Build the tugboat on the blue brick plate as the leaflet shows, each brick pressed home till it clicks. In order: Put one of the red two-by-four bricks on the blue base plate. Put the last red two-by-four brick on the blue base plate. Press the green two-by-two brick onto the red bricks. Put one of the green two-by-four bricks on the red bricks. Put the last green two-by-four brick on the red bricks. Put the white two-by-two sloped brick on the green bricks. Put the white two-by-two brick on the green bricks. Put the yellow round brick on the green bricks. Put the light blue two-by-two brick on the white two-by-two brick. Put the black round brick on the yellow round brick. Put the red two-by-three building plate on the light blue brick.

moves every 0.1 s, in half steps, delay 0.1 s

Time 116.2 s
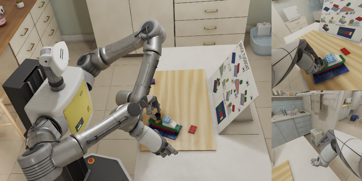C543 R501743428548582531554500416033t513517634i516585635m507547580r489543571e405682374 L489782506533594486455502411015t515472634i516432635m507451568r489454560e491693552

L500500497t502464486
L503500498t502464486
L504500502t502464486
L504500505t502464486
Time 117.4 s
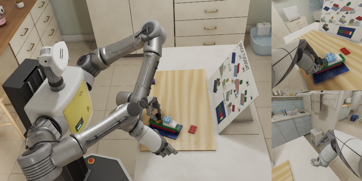C543 R501743429548582531554500416033t513517634i516585635m507547580r489543571e405682374 L490783506533593486455502411014t515472634i517431635m507451568r489454560e492694552

Lt504465486
Lt504465487
Lt503473491i505528489
L498508501t501491498i502510498
L498502501t500501500i499500500
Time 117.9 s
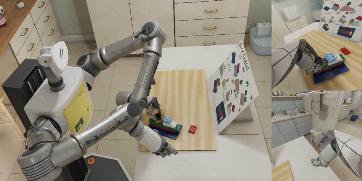C543 R501743428548582531554500416033t513517634i516585635m507547580r489543571e405682374 L489783506533593486456502410014t515471633i521430636m507451568r489454560e492694552

L501500502
L498498501t500501500i499500499
L498496501i499500500
L497490502t500502500i499498500
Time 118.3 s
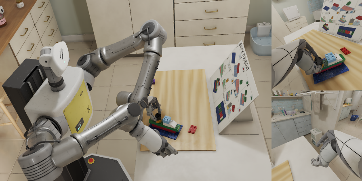C543 R501743428548582531554500416033t513517634i516585635m507547580r489543571e405682374 L490783506532594486455502411018t515474634i517428636m507451568r489454560e492694552

L497476502t499505500i499493500m500501504r500501503
L498464501t498508500i499490499m500502507r500501505e488474514
L498458501t499509500i500489499m499502508r500501507e486470518
L498460501t499505500i500493500m499500507r500501506e488476518
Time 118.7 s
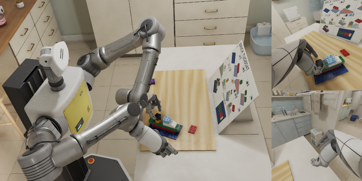C543 R501743428548582531554500416033t513517634i516585635m507547580r489543571e405682374 L490778506532594486455502411028t514480634i516420635m507453573r489455564e490691553

L498474501m500500505r500501505
Lr500501504
Lm500500502
hold
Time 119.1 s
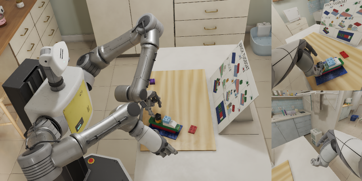C543 R501743428548582531554500416033t513517634i516585635m507547580r489543571e405682374 L490774505532594486455502411034t513484634i516415636m507453579r489456571e488687556

hold
Lt500502501i500496501
Lt498510501i500487501
Lt497519501i500481500
Lt496521499i500481498
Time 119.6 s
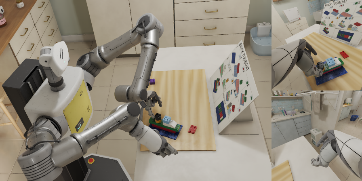C543 R501743429548582531554500416033t513517634i516585635m507547580r489543571e405682374 L490774505533594486455502411046t512491635i516405637m507453580r489456571e488687556

Lt498515498i500487498
hold
hold
hold
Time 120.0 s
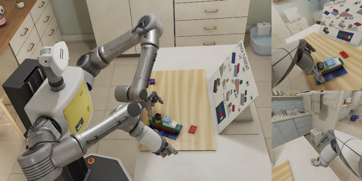C543 R501743428548582531554500416033t513517634i516585635m507547580r489543571e405682374 L490774505532594486455502411072t509509633i516389635m507453580r489456571e488687556

L514492499503514500500t500498501i500502501
L530484498507528503500t501494501i500505501
L538482498508534504500t501491500i500508500
L539484496508534504500t501491500i500509500
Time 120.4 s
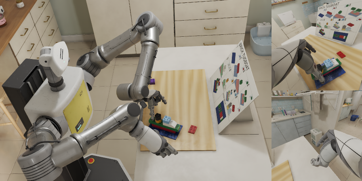C543 R501743428548582531554500416033t513517634i516585635m507547580r489543571e405682374 L494772505529595485444504417066t509506634i516394636m507453580r489456571e488686559

L541488495507536503500t501494499i500509500
L541490495507536503500t501495499i500509496
L541492495508536501500t501493499i500510493
L541496495508536501500t502491495i500505495
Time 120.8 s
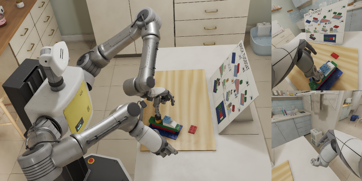C543 R501743429548582531554500416033t513517634i516585635m507547580r489543571e405682374 L502770503522596484425507435049t511496634i516408633m507453580r489456571e487686568

L543502494507536503500t502492494i500504495
L541506495507536503500i500504496e499508533
L541510495507536503500t501496495
L540510494507536503500t500497500i500503500
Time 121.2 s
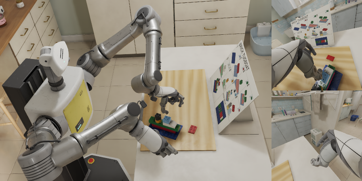C543 R501743429548582531554500416033t513517634i516585635m507547580r489543571e405682374 L511771502516598485410508457036t513486628i516415626m507453580r489456571e486687575

L537516493507536503500t501492499i501507499m500500497r500500498
L535520494507536503500t500499498i500500499m500499500r500501500
L534524495507536503500t500499499i500500499m500500501
L534524495507536503500t500496500i501504499m500500498r500500498
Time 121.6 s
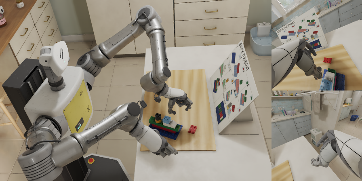C543 R501743429548582531554500416033t513517634i516585635m507547580r489543571e405682374 L519775500510599488402508482030t514481625i517418625m507453579r489457571e487691581

L531528495507536503500t500501499i500498500m500500501r500500501
L528530495507536503500m500500501r500500501
L526532496507534503500
L525532494507536503500
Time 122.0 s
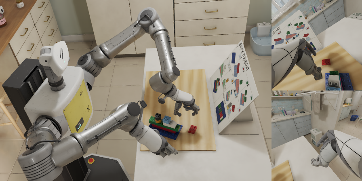C543 R501743429548582531554500416033t513517634i516585635m507547580r489543571e405682374 L526781499505600492401506509031t514482624i517416625m507453580r489457571e489696585

L524532495507536503500
L522534496507536503500
L519534496505534504500e510524500
L516532496505530504500
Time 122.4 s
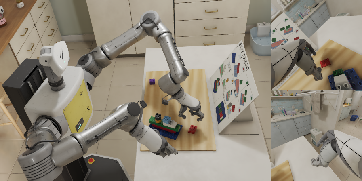C543 R501743429548582531554500416033t513517634i516585635m507547580r489543571e405682374 L531788499502600498406502534032t514483624i517416625m507453580r489457571e490701586

L509518496504518502500
hold
hold
hold
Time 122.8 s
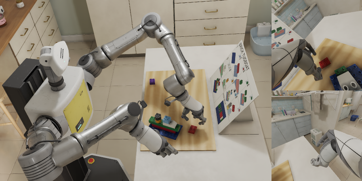C543 R501743429548582531554500416033t513517634i516585635m507547580r489543571e405682374 L533791498500600500410500544032t514483624i517416625m507453580r489457571e491703586

hold
hold
L497500500
hold
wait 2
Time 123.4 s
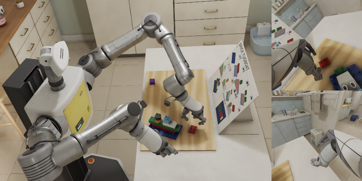C543 R501743429548582531554500416033t513517634i516585635m507547580r489543571e405682374 L533792498500600500410500544032t514483624i517416625m507453580r489457571e492703586

L496516498500502500500t501497498i500503498
L495534496t501495498i500505498
L496544495
L498540497i500505500
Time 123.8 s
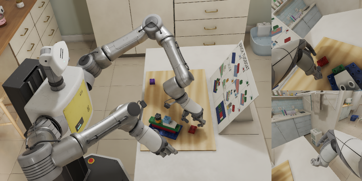C543 R501743429548582531554500416033t513517634i516585635m507547580r489543571e405682374 L533796497500600500411500545027t515479622i517420623m507453580r489457571e493705585

L496532498t500499500i500505500
L497520500t500499500i500505500
Lt501497500i501505500
L497502500t501496500i501505500
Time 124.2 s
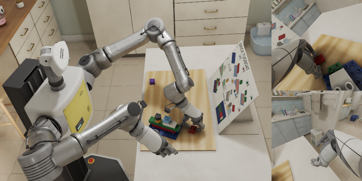C543 R501743429548582531554500416033t513517634i516585635m507547580r489543571e405682374 L533803497500600500411500545022t515477622i517426623m507453580r489457571e495709583

L497498500t501495500i501505500
Lt501495500i500505500
Lt501495500i499500500
Lt500496499i500504498m500500499r500500499
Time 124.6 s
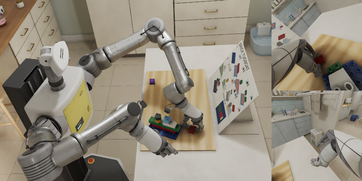C543 R501743429548582531554500416033t513517634i516585635m507547580r489543571e405682374 L533803497500600500411500545015t516473622i518430624m507453580r489457571e495709583

Lt500496499i501505498m500500497r500499498
Lt500496499i501506498r500500497
L498496501t500495499m500500497r500499497
L497478502500496500500t500495499
L496460501497492500500t500494499m500500498
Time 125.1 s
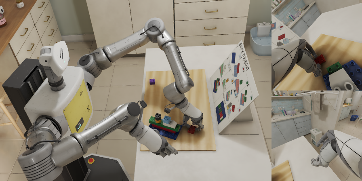C543 R501743429548582531554500416033t513517634i516585635m507547580r489543571e405682374 L533803497500600500411500545014t516472622i518431623m507453577r489456569e495709583

L493452500496480498500t500493498i501506498m500500498r500500499
L490458503499470498500
L490460503499464498500t500492498i501508498m500500498r500500498e495472476
L487462502496462498500t500491498i501509497m500500498r500499498e495472476
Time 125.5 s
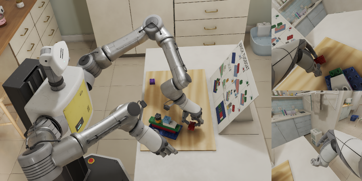C543 R501743429548582531554500416033t513517634i516585635m507547580r489543571e405682374 L532794497501600498405501533014t516472622i518431623m507453574r489456567e493705583

L484462502496462498500t500490497i501510496m500500498r500499498
L481464501499464498500t501489497i502511495m500500498r500499498
L478466501499464498500t500488497i502512495m500499498r500500498
L477466502499464498500t500487496m500499498r500500498
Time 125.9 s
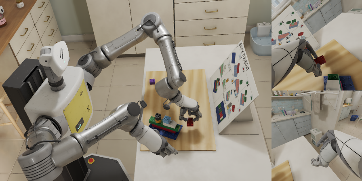C543 R501743429548582531554500416033t513517634i516585635m507547580r489543571e405682374 L529787497503600496400503506014t516472622i518431624m507453572r489455564e492699579

L475468503497462500500t501486496i503513494
L472470503496462498500t501485496i503514494m500500498r500499499
L471472504498462497500t501485495r500499499
L468472503499464498500t501485495r500499499
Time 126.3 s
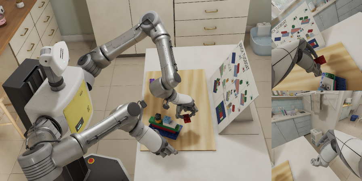C543 R501743429548582531554500416033t513517634i516585635m507547580r489543571e405682374 L524780498505600494402504479014t516471623i519431624m507452570r489454562e491695574

L465476503497464500500t501486495r500500499
L465478503497462500500t501486496
L464482504499462498500t501486496i502515493m500499499e496484461
L464484504499464498500t501486496
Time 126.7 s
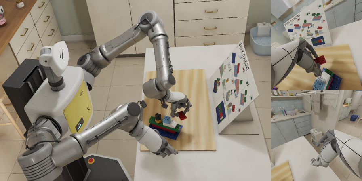C543 R501743429548582531554500416033t513517634i516585635m507547580r489543571e405682374 L518775498508599493411504454014t516471622i519431624m507452569r489454561e490691569

L461488504497464500500t501486496i501515493
L461492504497462500500t501486496
L461496504497462500500t501485495
L461502504497462500500t501485495
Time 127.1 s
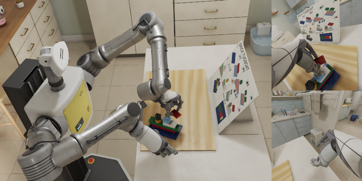C543 R501743429548582531554500416033t513517634i516585635m507547580r489543571e405682374 L510772499512599493427504432015t516472623i518431624m507451568r489454561e489689562

L461510504497464500500t501485495
L466518505497464500500t501485495
L477528502497472500500t501485495
L487530502500480500500t501485495
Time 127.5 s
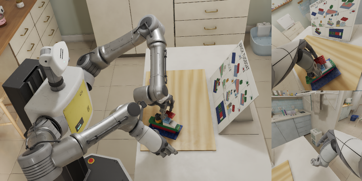C543 R501743428548582531554500416033t513517634i516585635m507547580r489543571e405682374 L503774499514599494447503415015t516472623i518431624m507451568r489454561e490690556

L494520502500490500500t501485495
Lt501485495
Lt501485495
Lt501485495
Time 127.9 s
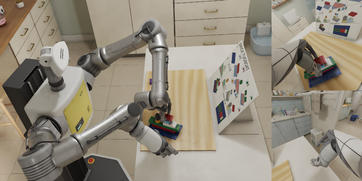C543 R501743428548582531554500416033t513517634i516585635m507547580r489543571e405682374 L502779499515599495455503411015t516472623i518431624m507451568r489454561e492693553

Lt501485495
Lt501485495
L500500503t501485495
Lt501485495
L500498503t501485495
Lt501485495
Lt501485495
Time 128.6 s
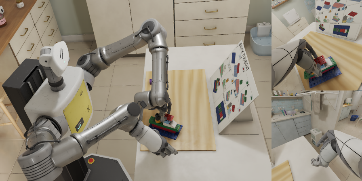C543 R501743428548582531554500416033t513517634i516585635m507547580r489543571e405682374 L502779499515599495455502411015t516472623i518431624m507451568r489454561e492693553

Lt501485495
L497502502496500495500t501485495
L497508502493500487500t501485495
L497510502492502486500t501485495
L497506502t501485495
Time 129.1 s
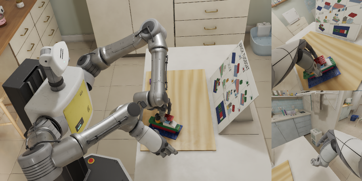C543 R501743428548582531554500416033t513517634i516585635m507547580r489543571e405682374 L502779499519598493455502411015t516472623i518431624m507451568r489454561e492693553

L495504504t501485495
L495502504t501485495
Lt500485495
L496500501t500485495
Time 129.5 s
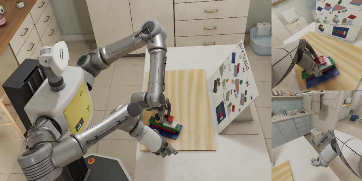C543 R501743428548582531554500416033t513517634i516585635m507547580r489543571e405682374 L502780499522597491455502411014t516472622i518431624m507451568r489454561e492693553

L499500498t500485495
L502500499t500485496
L503500500t500485496
L502500503t500485496
L502500506t500485495
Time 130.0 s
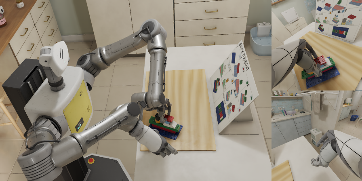C543 R501743429548582531554500416033t513517634i516585635m507547580r489543571e405682374 L502780499522597491455502411014t516472623i518431624m507451568r489454561e492693553

L497500507t500485495
L496504505t500485495
L497508502t500485495e500502490
L496514501t500485495
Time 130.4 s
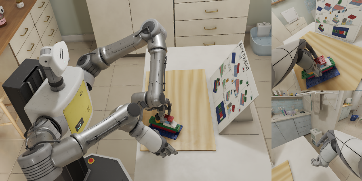C543 R501743428548582531554500416033t513517634i516585635m507547580r489543571e405682374 L502781499522597491455502411015t516472622i518432624m507451568r489454561e492693554

L498520501t500485496
L498520501500500500500t500485496
Lt501485496
Lt501485496
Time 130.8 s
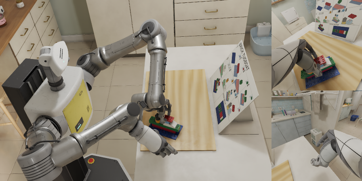C543 R501743429548582531554500416033t513517634i516585635m507547580r489543571e405682374 L502782499523597491455502411015t516472622i518431623m507451568r489454561e492693552

Lt501485497
Lt501485497
L498510501t500492499i501508498
L498504501t500500499i500501500
L498502501t500501500i500499500
L497500502t500501500
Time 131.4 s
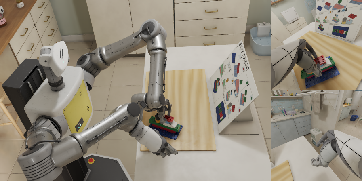C543 R501743429548582531554500416033t513517634i516585635m507547580r489543571e405682374 L502782499522597491455502411015t516472621i518431623m507451568r489454561e492693553

L497498502t500502500i500498500
L498494501
L498482501t499505500i499494500m500500501
L497462502t498508502i498490501m500501505r500502505
L497440512t498510505i499488503m500501506r500501506
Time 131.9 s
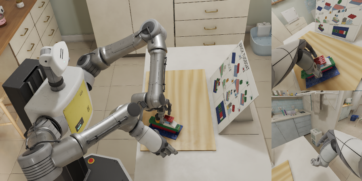C543 R501743428548582531554500416033t513517634i516585635m507547580r489543571e405682374 L502781499522597491455502411020t516475621i518428623m507451568r489454561e491692553

L493422527t499506503i499491503m500500506r500501506
L486422549m500500506r500501505
L479434570m500501505r500501504e466458576
L478452582m500501504r500501503e456452579
